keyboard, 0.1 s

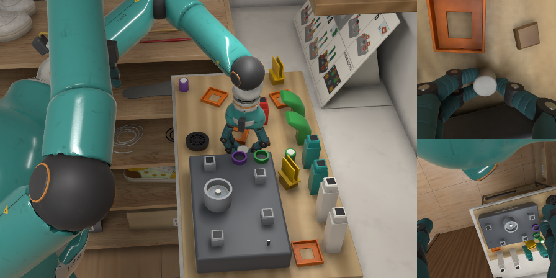R -181 629 699, 0 100 0, 14 0 99, 126, tips 0 -75 146, 12 74 147, -12 74 147. L 82 997 959, 0 100 1, 96 0 -28, 18, tips 0 18 145, 12 -17 146, -12 -16 146. Base. Camera 1030, 0 71 71, 100 0 0

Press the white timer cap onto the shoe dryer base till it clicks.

L> r2 x16
